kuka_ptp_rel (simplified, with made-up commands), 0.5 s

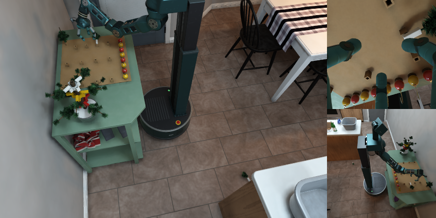R joints 38 53 75 39 -108 134, 543 -274 963, -5 6 -100, -88 -48 1, 66, tips 0 -41 153, 36 21 153, -36 21 153. Torso joints 610. Base. Camera 302 1114 2048, -13 -52 -85, -98 21 2

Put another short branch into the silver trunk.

PTP_REL {A1 9.33, A2 -4.67, A3 0.35, A4 -0.38, A5 7.51, A6 -11.89}
GRIP(66.2)
